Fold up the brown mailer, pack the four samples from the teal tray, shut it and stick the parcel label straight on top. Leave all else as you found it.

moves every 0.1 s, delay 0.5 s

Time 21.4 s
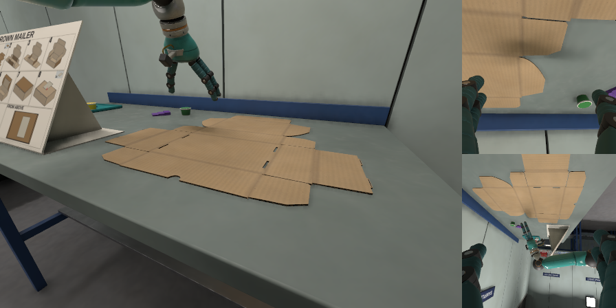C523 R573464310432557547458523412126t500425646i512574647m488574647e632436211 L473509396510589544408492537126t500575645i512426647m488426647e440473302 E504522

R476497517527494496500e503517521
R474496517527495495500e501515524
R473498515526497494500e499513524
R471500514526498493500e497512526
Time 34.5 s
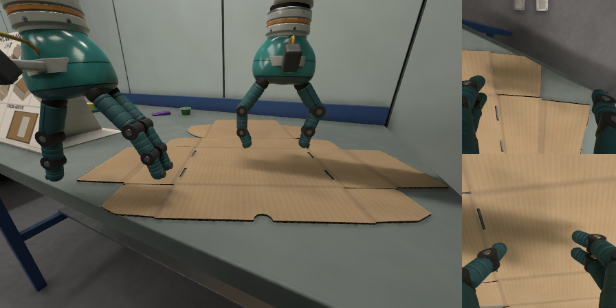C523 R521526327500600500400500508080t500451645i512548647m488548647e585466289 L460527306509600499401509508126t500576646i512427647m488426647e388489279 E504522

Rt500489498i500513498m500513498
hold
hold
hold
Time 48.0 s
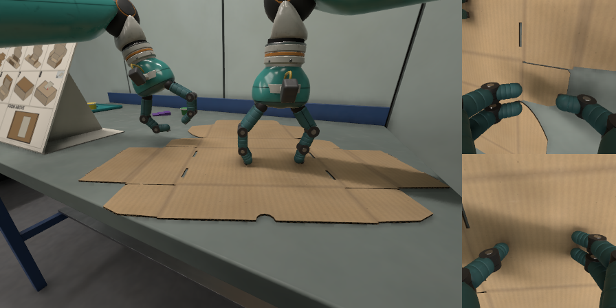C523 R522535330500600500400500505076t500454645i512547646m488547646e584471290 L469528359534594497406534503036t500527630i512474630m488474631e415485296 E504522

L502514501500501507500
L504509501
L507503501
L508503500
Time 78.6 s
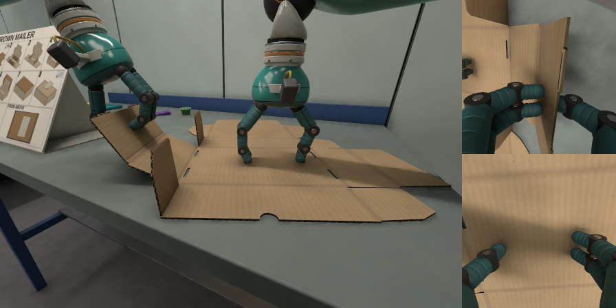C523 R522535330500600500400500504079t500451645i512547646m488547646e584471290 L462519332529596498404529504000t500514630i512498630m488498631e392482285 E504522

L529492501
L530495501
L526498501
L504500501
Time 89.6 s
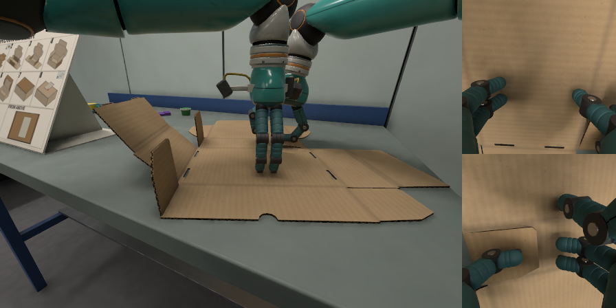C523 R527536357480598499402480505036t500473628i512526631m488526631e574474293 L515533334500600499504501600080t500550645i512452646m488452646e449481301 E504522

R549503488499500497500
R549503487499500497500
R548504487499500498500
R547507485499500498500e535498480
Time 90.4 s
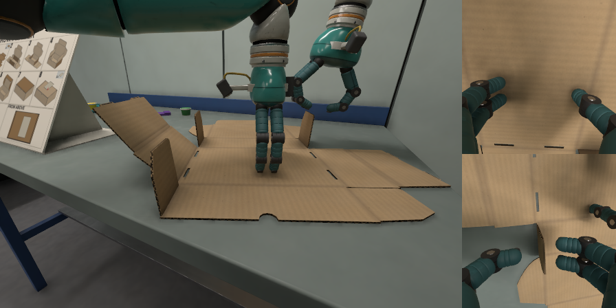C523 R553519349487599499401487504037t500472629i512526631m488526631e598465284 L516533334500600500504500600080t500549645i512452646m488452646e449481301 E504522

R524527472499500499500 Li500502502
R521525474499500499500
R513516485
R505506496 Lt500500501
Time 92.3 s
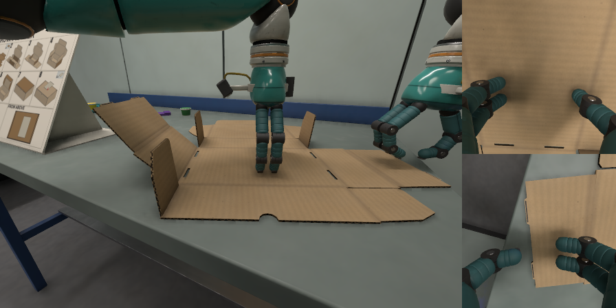C523 R581536327491600499400491504037t500472629i512526631m488526631e622468264 L516533334500600499504501600080t500549645i512452646m488452647e449481301 E504522

R492503501
R495503501
R496503501t500502501
R497500501t500503501
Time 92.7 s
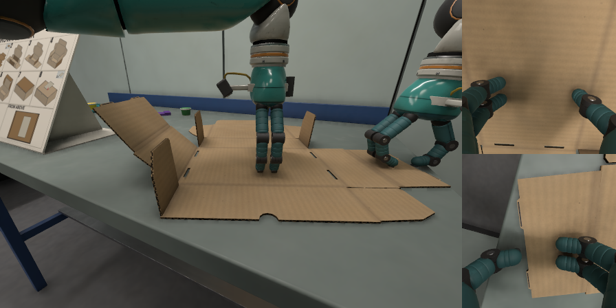C523 R578540327492600499400492504037t500473629i512526631m488526631e621469265 L516533334500600500504500600080t500549645i512452646m488452647e449481301 E504522

R497497501
R496493501499499499500t500505500
R495488501499499498500
R492485501500500498500t500506498 Li500503502
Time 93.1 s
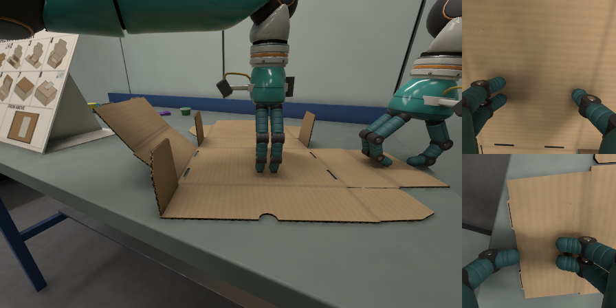C523 R577539328493600499400493505039t500470629i512526631m488526631e620469266 L515533334500600500504500600080t500549645i512452646m488452647e449481301 E504522

R489483501500500497500t500507497
R486483501499500497500t500508497
R484485501499500497500t500510496
R487492501
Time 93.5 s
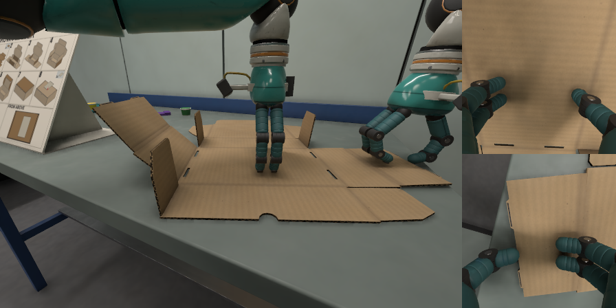C523 R576536327495600498400495504040t500469632i512526631m488526631e619468267 L515533334500600500504500600080t500549645i512452646m488452646e449481301 E504522

R493498501500499501500t500511495
R502497501500499505500t500511496
R509495501500499509500
R515506501500500511500t500505499
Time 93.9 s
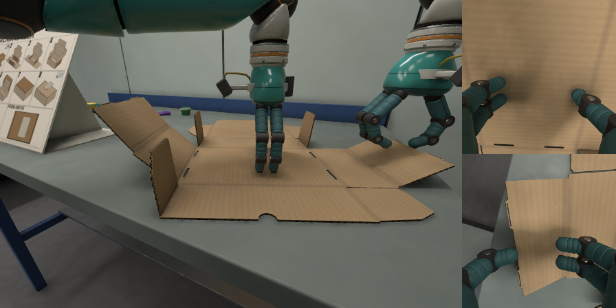C523 R573528328501600498400501505040t500469631i512526631m488526631e617465269 L515533334500600500504500600080t500549646i512452647m488452647e449481301 E504522

R517519501500501512500t500496502
R517527501500501513500t500494502e513511484
R514526502501500512500e510510487
R509517502501500508500t500497501
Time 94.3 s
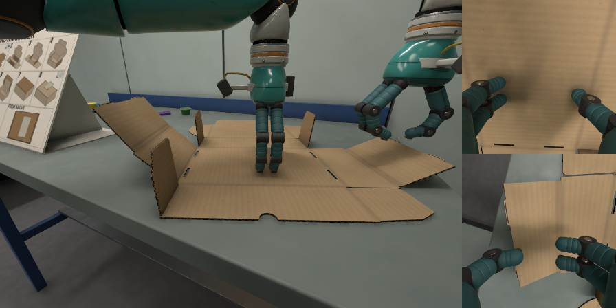C523 R574526327495600499400495504031t500478627i512526631m488526631e619464267 L516533334500600500504500600080t500549646i512452647m488452647e449481301 E504522

hold
Li500503501
hold
R500502501500500499500
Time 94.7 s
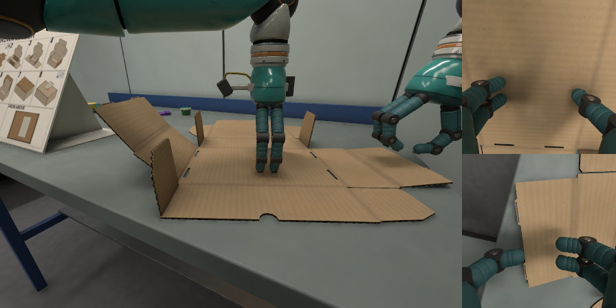C523 R580536327477597499403477504035t500474629i512526631m488526631e624469261 L516533334500600500504500600080t500549646i512452647m488452647e449481301 E504522

R497506501499500495500
R493509501499500492500
R491507501499500494500
R492502501
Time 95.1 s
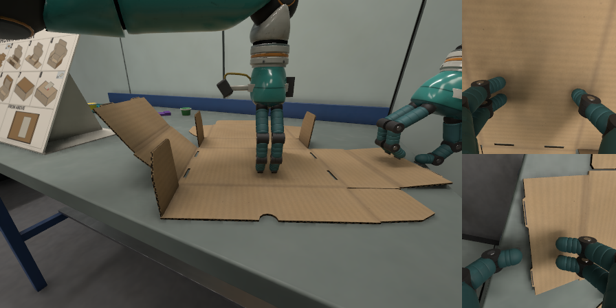C523 R580537327474597500404474504036t500473630i512526631m488526631e625470260 L516533334500600500504500600080t500549646i512452647m488452647e449481301 E504522

R495497501500500503500
R496491502500500507500
R497487502500500510500
R497486502501500512500
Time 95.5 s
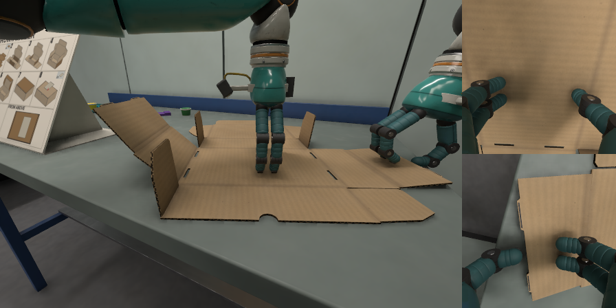C523 R578539327482598499402482504036t500473629i512526631m488526631e623470263 L516533334500600500504500600080t500549646i512452646m488452647e449481301 E504522

R496486502501500513500t500503499
R495485502500500513500 Lt500499500
R492484502500500512500
R487483502500500510500t500503500
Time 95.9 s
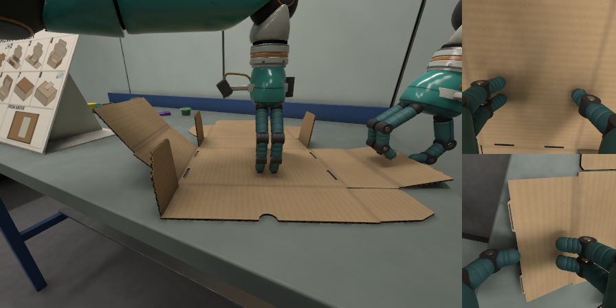C523 R576534327472596499404472505038t500471630i512526631m488526631e624469261 L516533334500600500504500600080t500549646i512452646m488452647e449481301 E504522

R482484502500500507500t500503500
R477487502500500504500t500503500
R475495502500500498500e493495510
R475503502499500493500e489495515
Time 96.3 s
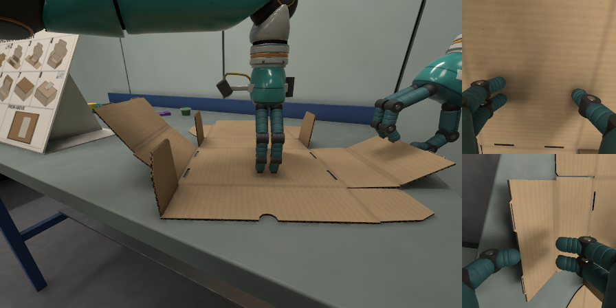C523 R574528327457590500410457505038t500471629i512526631m488526631e626470258 L515533334500600500504500600080t500549645i512452646m488452647e449481301 E504522

R484505502499500494500
hold
hold
Rt500501500i500496500m500496500
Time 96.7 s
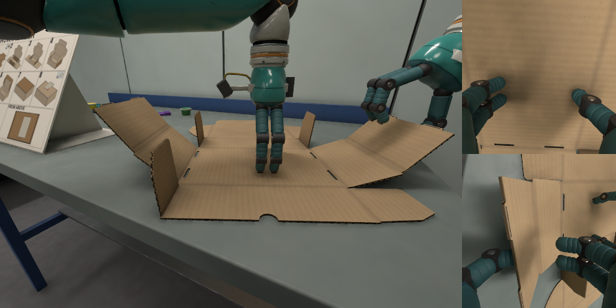C523 R565523328453588501412453504036t500473629i512526631m488526631e624468260 L516533334500600500504500600080t500549645i512452646m488452647e449481301 E504522

Rt500499500i500495500m500495500 Lt500498501
R500502502i500495500m500495500
Ri500495500m500495500
R500502501i500495500m500495500 Lm500500501
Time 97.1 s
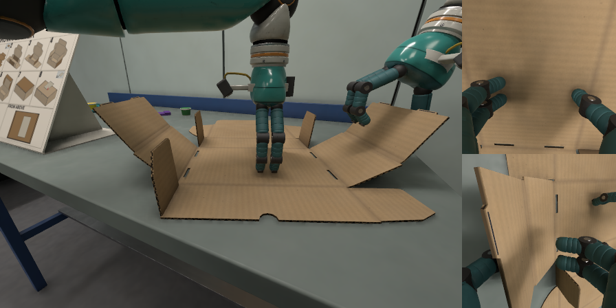C523 R561524328458591500409458505036t500473629i512526631m488526631e622468263 L516533334500600500504500600080t500549645i512452646m488452647e449481301 E504522

Ri500495500m500495500
Ri500495500m500495500 Li500504502
Ri500495500m500495500
Ri500495500m500495500 Lm500501500
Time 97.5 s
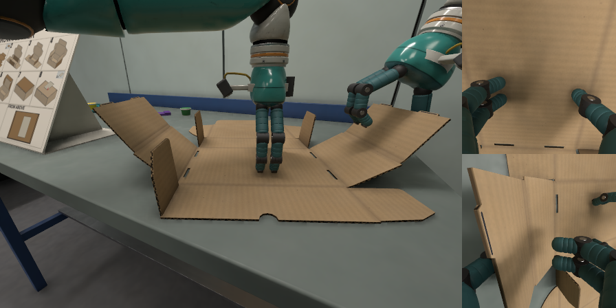C523 R561524328458591500409458505031t500472630i512520631m488520631e622468263 L516533334500600500504500600080t500549646i512452646m488452647e449481301 E504522

Ri500495500m500495500 Lt500499501
Ri500495500m500495500 Li500504501
Ri500495500m500495500
Ri500495500m500495500 Lt500499500
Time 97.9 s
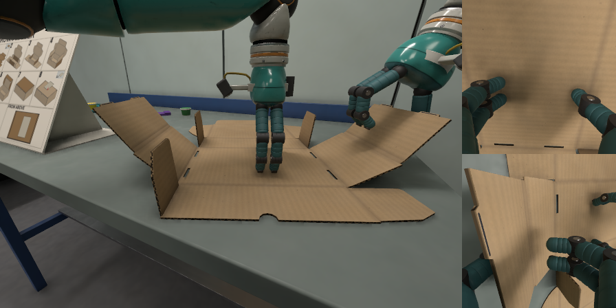C523 R561524328458591500409458505026t500472630i512514631m488514631e622468263 L516533334500600500504500600080t500549646i512452647m488452647e449481301 E504522

Rt500495502i500499499m500499499
Rt500501500i500497497m500497497
Rt500508498i500493495m500493495
Rt500515494i500491494m500490494
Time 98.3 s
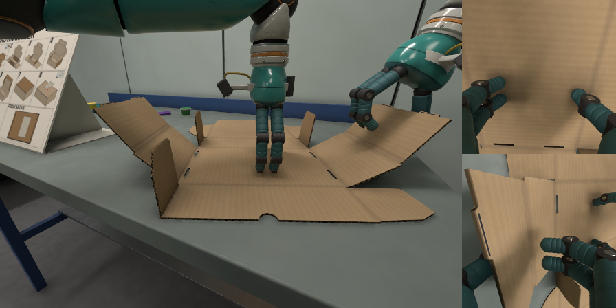C523 R561524328458591500409458505020t500471630i512509631m488509631e622468263 L516533334500600500504500600080t500549646i512452647m488452647e449481301 E504522

hold
Rt500515493i500488497m500488497
Rt500511495
Rt500512495 Li500504501
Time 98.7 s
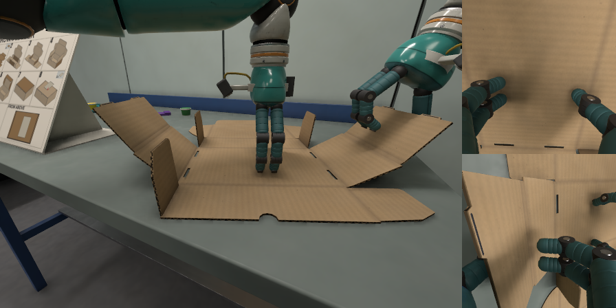C523 R561524328458591500409458505016t500471630i512504628m488504628e622468263 L516533334500600500504500600080t500549646i512452647m488452647e449481301 E504522

R505504502500500498500t500514493m500492496
R509507501500500496500t500515492i500493496m500492495
R511508501500500495500i500492494
R512508501500500495500m500491493
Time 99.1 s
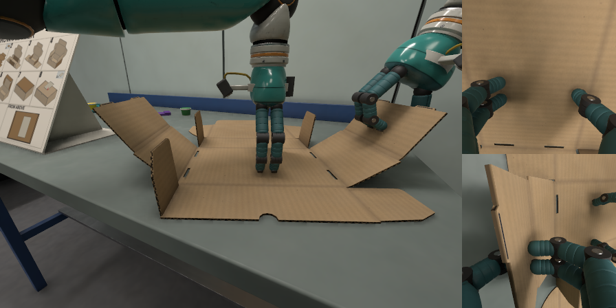C523 R561524328458591500409458505000t500480628i512496627m488496627e622468263 L516533334500600500504500600080t500549646i512452647m488452647e449481301 E504522

R514507501501500495500
R515506501501501495500
R512504502500501496500
hold
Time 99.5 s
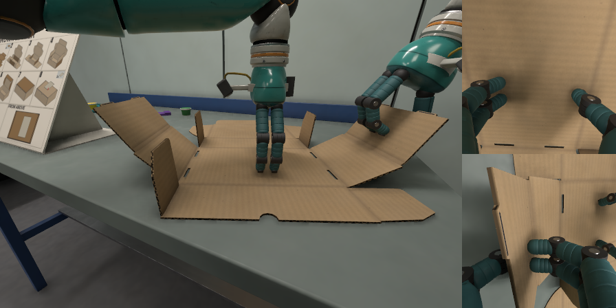C523 R564526327462593500407462504000t500481630i512497628m488497629e623468263 L516533334500600500504500600080t500549645i512452646m488452647e449481301 E504522

R506500502
Li500504502
Lm500499500
hold
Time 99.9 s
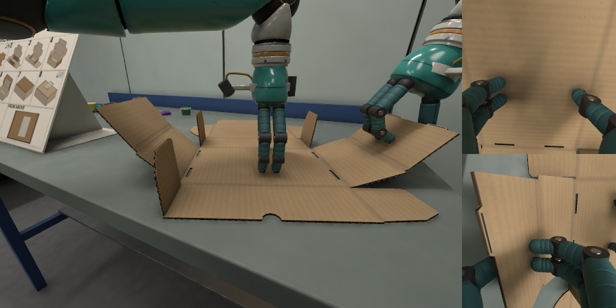C523 R566529327466594501406466504001t500480631i512498629m488498629e623468262 L516533334501600500505500600080t500549645i512452646m488452647e450481301 E504522

R506500502
hold
Rt500516488i500489492m500489491
hold
R506500502500500500500 Lt500498500
R505499502500500505500
R504498502500501510500
R501497502500501502500
R498497502500501491500 Lt500498501
R496496502500500486500
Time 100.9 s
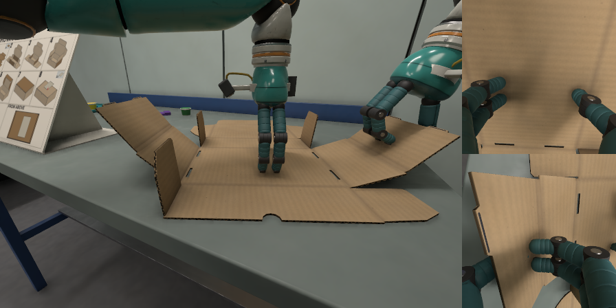C523 R567529327466594501406466504001t500480631i512498628m488498629e623468262 L517533334501600500505500600080t500549645i512452646m488452647e450481301 E504522

R496496502499500487500
R498494502500500497500
R500492502501500509500e507497491
R502492502501501515500
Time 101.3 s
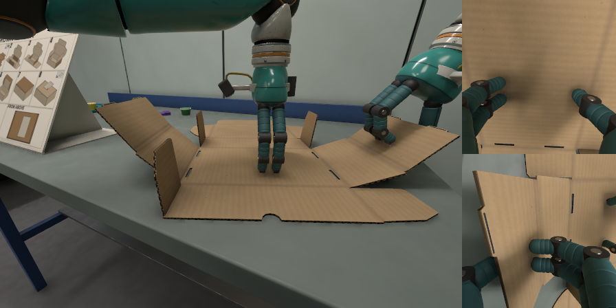C523 R566528327461592501408461504000t500481631i512498628m488498629e623469262 L516533334500600500505500600080t500549645i512452646m488452647e450481301 E504522

R503493502500501517500t500511493i500492495m500492495
R508501502501500521500t500504498i500497498m500497498 Lt500497500
R515510502501500523500t500499500i500500499m500500499
R518513502501501518500t500497500i500502500m500502500
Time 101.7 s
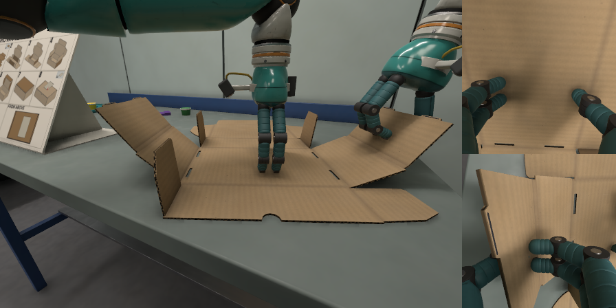C523 R564526327470595501405470504000t500481630i512498628m488498628e622467263 L516533334501600500504500600080t500549646i512452646m488452647e450481301 E504522

R517509502501501510500t500500499i500500499m500500499
R517501501501500505500t500499500i500501500m500501500
R519492500t500495499i500508500m500508500
R523483497500500498500t500487500i500519501m500518501
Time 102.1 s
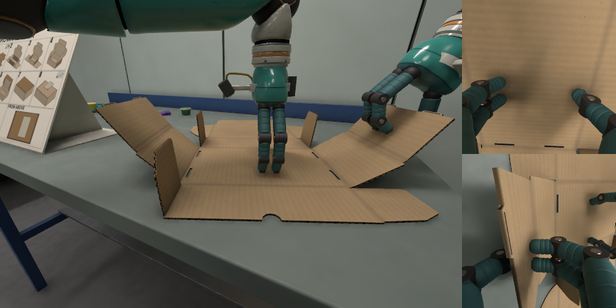C523 R566526327441580502420441504001t500481631i512498629m488499629e626472257 L516533334501600500504500600080t500549645i512452646m488452647e450481301 E504522

R522478492499500495500t500486500i500524502m500521501e507479489 Lt500497501i500504502
R507484476498500487500t500492499i500519502m500517501
R490494459498500479500t500500499m500512501
R482499450498499475500t500505500i500505501
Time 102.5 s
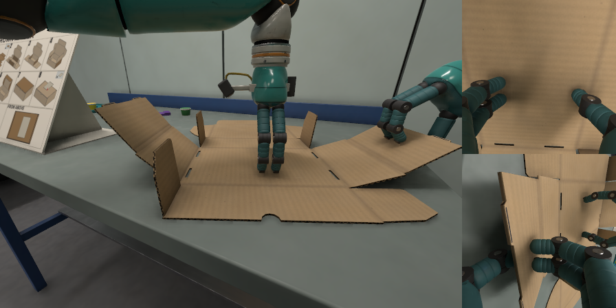C523 R573526327433574503426433503006t500478630i512501628m488501629e629475253 L516533334501600500504500600080t500549645i512452646m488452647e450481301 E504522

R481503452497499475500t500506501
R476515464497500477500t500504500
R472527478498500480500
R471535492498500484500
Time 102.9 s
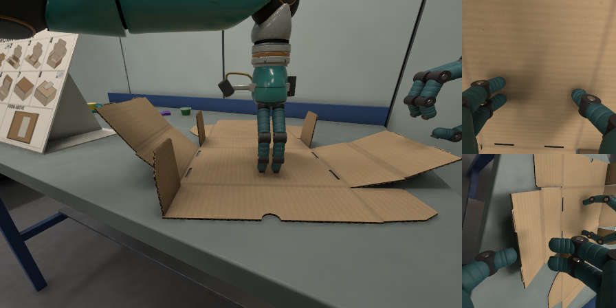C523 R578520319444583502417444504039t500466629i512523630m488521630e632464246 L516533334500600500505500600080t500549646i512452647m488452647e449481301 E504522

R473535501499500488500
R483523503499500493500
hold
R500501501 L496515500i500504501
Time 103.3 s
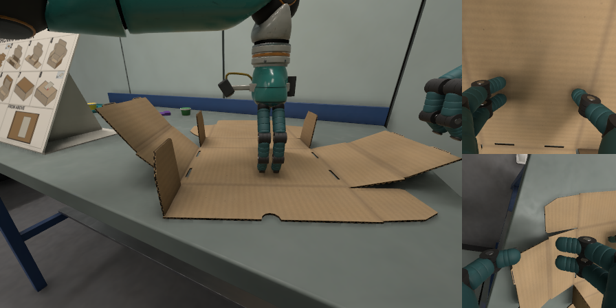C523 R569524301477597500403477505037t500472629i512526631m488525630e631461248 L516533334501600500504500600080t500549646i512452647m488452647e450481301 E504522

hold
Lt500497500
hold
R500500501
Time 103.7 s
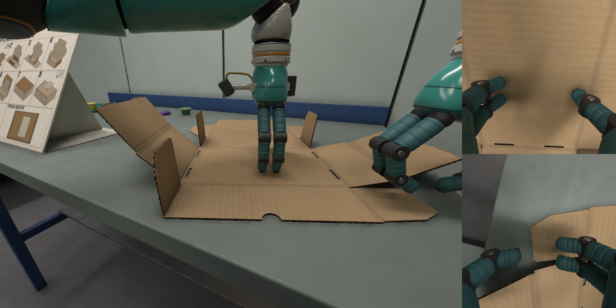C523 R561535300492600498400492505037t500472629i512526631m488525630e626468258 L516533334501600500504500600080t500549646i512452647m488452647e450481301 E504522

R499500501 Lm500501500
hold
hold
hold
R498510501
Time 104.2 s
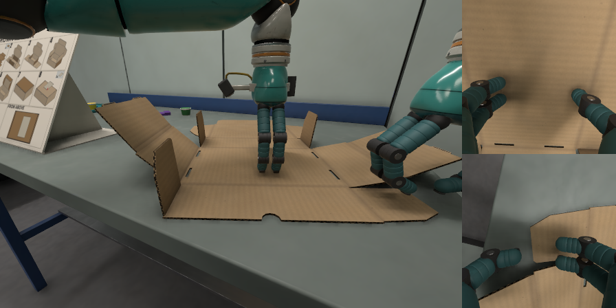C523 R561535300492600499400492505037t500472629i512526631m488525630e626468258 L516533334501600500504500600080t500549645i512452646m488452646e449481301 E504522

R495517501500499499500e496506506
R493513502
R492505502
R493502501
R493502501t500500501
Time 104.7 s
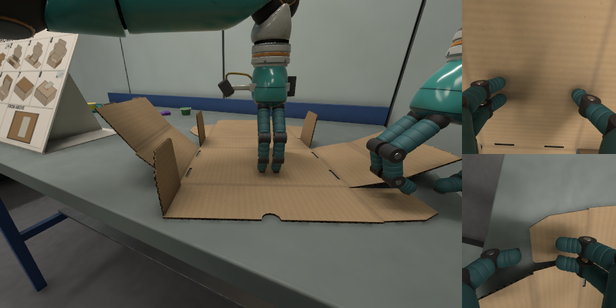C523 R560538300492600499400492505037t500472629i512526631m488525630e625469259 L516533334501600500504500600080t500549645i512452646m488452646e449481301 E504522

R495502501
R497501501t500502501
R497499501
R497496501t500504500 Li500503502
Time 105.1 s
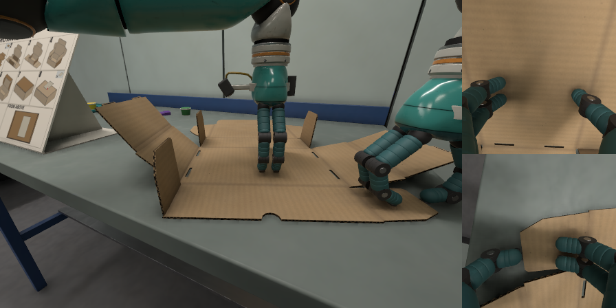C523 R557539300493600499400493504036t500472629i512526631m488525630e624470261 L516533334501600500504500600080t500549645i512452646m488452646e449481301 E504522

R497492501499500500500
R496488501499500498500t500506499
R493485501500500495500t500506498 Lm500501501
R491484501500500494500t500507498 Lm500501500
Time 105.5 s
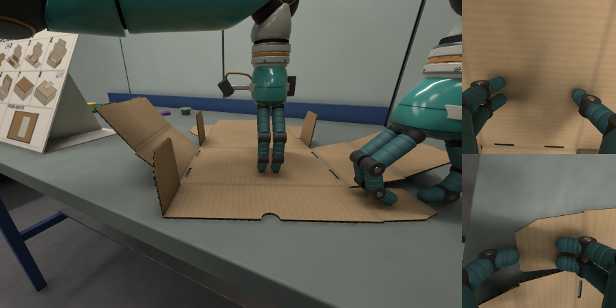C523 R556539300493600499400493504039t500469631i512526631m488525630e623470262 L516533334501600500505500600080t500549645i512452646m488452646e449481301 E504522

R493490501t500507497
R497497501t500508497
R506498501500500504500t500508497
R514498501500500509500t500508497
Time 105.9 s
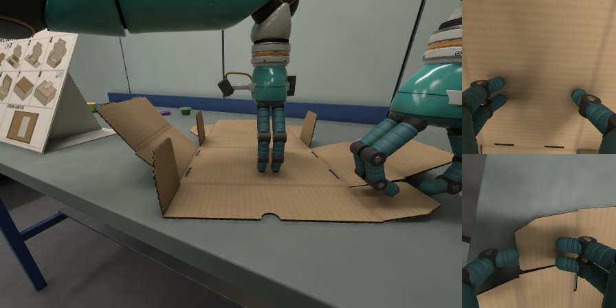C523 R555533301498600499400498504039t500470631i512526631m488525630e621468264 L516533334500600500505500600080t500549645i512452646m488452647e449481301 E504522

R515510501500500512500t500503498 Li500504502m500499500
R511523501501500512500t500497501
R506519501501500507500t500495502
hold
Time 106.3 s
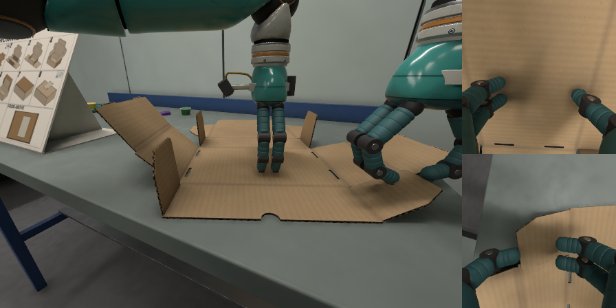C523 R556531300498600498400498504035t500474629i512526631m488525630e621467264 L516533334501600500505500600080t500549645i512452647m488453646e449481301 E504522

hold
Lt500497501
R499501501
R496504501499500501500
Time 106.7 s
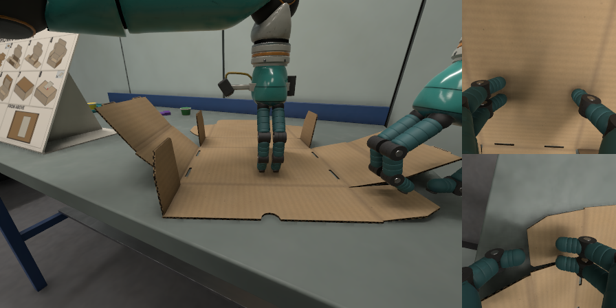C523 R560537300483599499402483504034t500475629i512526631m488526630e628468255 L516533334500600500505500600080t500549645i512452647m488452646e449481301 E504522

R493507501
R492506501
R492501501
R494495501500500503500
R496490502500500507500 Lt500497500
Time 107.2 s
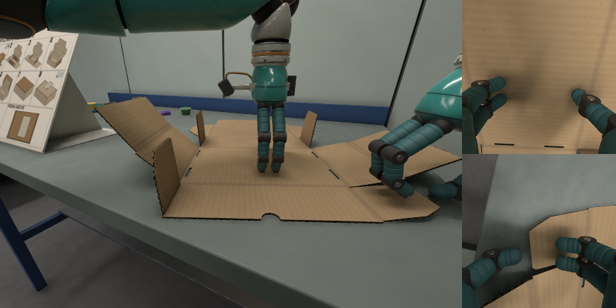C523 R559537300482598499402482504036t500473630i512526631m488526630e628469255 L516533334501600500505500600080t500549646i512452647m488452646e449481301 E504522

R497487502501500510500t500502499e507491488
R497485502501501512500
R495484502500501513500t500503499 Li500504501
R494484502500500513500
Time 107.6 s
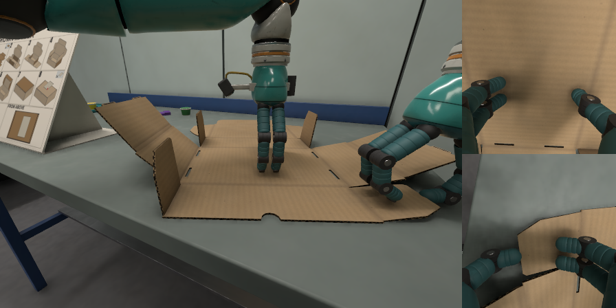C523 R557537300481598499402481504038t500471630i512526631m488526630e627470257 L516533334500600500505500600080t500549646i512452647m488452646e449481301 E504522

R492483502501500512500t500503500
R488482502500500510500
R482484502500500507500
R477487502t500502500
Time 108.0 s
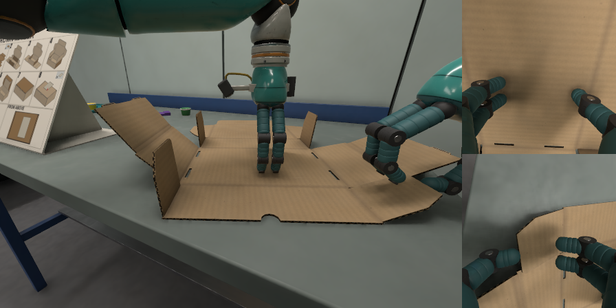C523 R555531300465594500406465505038t500471629i512526631m488526630e630467251 L516533334500600500505500600080t500549645i512452647m488452646e450481301 E504522

R472496502499500497500
R469506502499500491500
R466514502499499487500
R466519502499499485500t500500499
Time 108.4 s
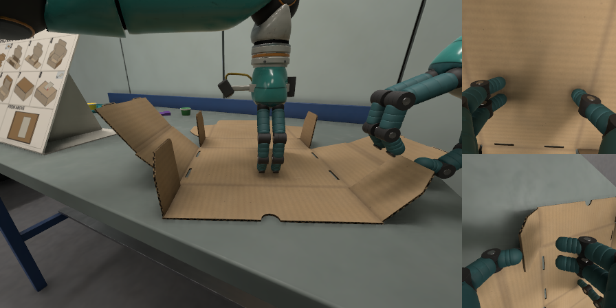C523 R548523301451587501413451505035t500474629i512526631m488526630e631466249 L516533334501600500505500600080t500549645i512452646m488452646e449481301 E504522

R469523502499500487500t500499500e464507539
R473526501500500490500
R482524501500500493500
R490520502500500495500t500499500
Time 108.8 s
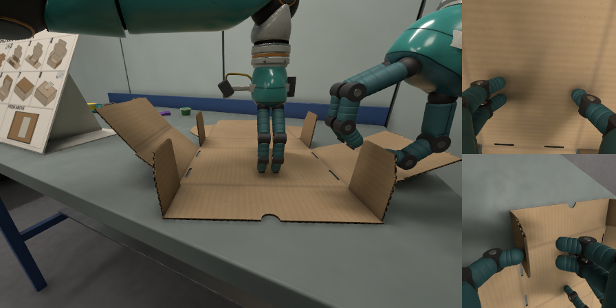C523 R535526301464593499407464504034t500475629i512526631m488526630e623469262 L516533334501600500505500600080t500549645i512452646m488452646e449481301 E504522

R495512502 Li500504502m500501501
R498503501500500499500
R501485501t500499503
R503465501499500499500
